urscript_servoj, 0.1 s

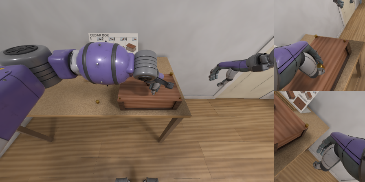R joints 64 79 -33 101 82 -61 1, 506 -402 206, 0 0 -100, 96 26 0, 29, tips 15 25 124, 21 69 126, 4 68 125, -12 69 122. L joints 111 19 -92 111 52 -72 66, 465 -90 177, 0 0 -100, -85 52 0, 12, tips 15 -32 124, 22 -58 125, 4 -60 126, -12 -53 122. Torso joints 441. Base. Head 0 49. Camera 160 0 522, 66 0 -75, 0 -100 0
servoj([1.1236, 1.3865, -0.5840, 1.7558, 1.4352, -1.0661, 0.0214]) # right
rq_move(179) # right
set_thumb([0.015, 0.025, 0.124]) # right
set_index([0.021, 0.069, 0.126]) # right
set_middle([0.004, 0.068, 0.125]) # right
set_ring([-0.012, 0.069, 0.122]) # right
servoj([1.9330, 0.3259, -1.6040, 1.9294, 0.9066, -1.2492, 1.1595]) # left
rq_move(223) # left
set_thumb([0.015, -0.032, 0.124]) # left
set_index([0.022, -0.058, 0.125]) # left
set_middle([0.004, -0.060, 0.126]) # left
set_ring([-0.012, -0.053, 0.122]) # left
set_torso([0.441])
set_base([0.000, 0.000, 0.0000])
set_head([0.0003, 0.8511])

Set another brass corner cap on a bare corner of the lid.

servoj([1.1250, 1.3880, -0.5822, 1.7567, 1.4377, -1.0671, 0.0212]) # right
set_thumb([0.016, 0.025, 0.124]) # right
servoj([1.9355, 0.2130, -1.6054, 1.8440, 0.9059, -1.2402, 1.1561]) # left
rq_move(254) # left
set_thumb([0.017, -0.052, 0.118]) # left
set_index([0.020, -0.047, 0.121]) # left
set_middle([0.005, -0.049, 0.121]) # left
set_torso([0.440])
set_head([0.0021, 0.8514])
